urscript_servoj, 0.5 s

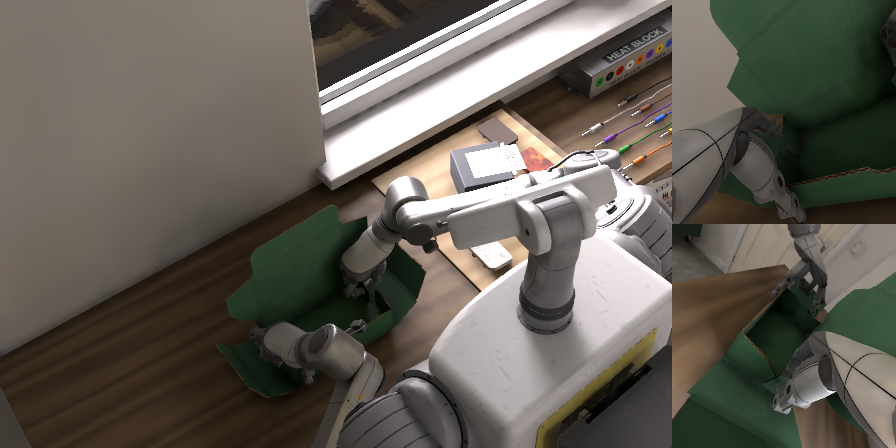R joints 39 43 -61 103 65 -48 -30, 582 -99 812, 14 -1 -99, 10 100 0, 0, tips 19 44 122, 20 58 122, 7 49 67, -11 47 60. L joints 14 23 -53 111 -22 -84 75, 543 122 831, 21 3 -98, -95 -23 -21, 104, tips 9 10 133, 25 -113 134, 7 -113 135, -11 -43 71. Torso joints 798. Base. Camera -392 584 2383, 55 -36 -75, -62 -78 -8
servoj([0.6820, 0.7418, -1.0566, 1.7918, 1.1307, -0.8377, -0.5251]) # right
rq_move(255) # right
set_thumb([0.019, 0.044, 0.122]) # right
set_index([0.020, 0.058, 0.122]) # right
set_middle([0.007, 0.049, 0.067]) # right
set_ring([-0.011, 0.047, 0.060]) # right
servoj([0.2438, 0.4084, -0.9334, 1.9344, -0.3819, -1.4589, 1.3009]) # left
rq_move(0) # left
set_thumb([0.009, 0.010, 0.133]) # left
set_index([0.025, -0.113, 0.134]) # left
set_middle([0.007, -0.113, 0.135]) # left
set_ring([-0.011, -0.043, 0.071]) # left
set_torso([0.798])
set_base([0.000, 0.000, 0.0000])

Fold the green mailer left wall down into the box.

servoj([0.6821, 0.7434, -1.0578, 1.7949, 1.1315, -0.8413, -0.5236]) # right
set_thumb([0.018, 0.042, 0.122]) # right
set_index([0.020, 0.059, 0.122]) # right
set_middle([0.007, 0.048, 0.068]) # right
servoj([0.2446, 0.4094, -0.9378, 1.9346, -0.3720, -1.4561, 1.2924]) # left
rq_move(2) # left
set_thumb([0.009, 0.010, 0.132]) # left
set_index([0.029, -0.106, 0.136]) # left
set_middle([0.007, -0.113, 0.136]) # left
set_ring([-0.011, -0.043, 0.070]) # left
set_base([0.000, 0.000, 0.0001])
